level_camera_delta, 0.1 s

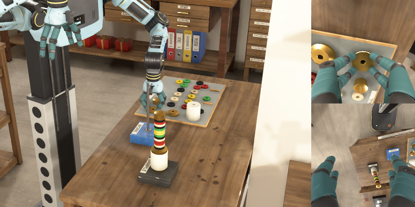R -288 501 1304, 0 100 0, 52 0 86, 112, tips 19 -66 131, 19 66 131, -19 66 131, -19 -66 131. L -5 924 1700, 0 100 0, -99 0 16, 26, tips 19 21 130, 19 -22 130, -19 -22 130, -19 21 131. Base. Camera 953, 0 47 88, 100 -1 0

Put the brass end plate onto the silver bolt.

R500500500500500500500t500500500i500500500m500500500r500500500 L502489499500500500485t500489497i500517494m500517495r500482494 B500500500
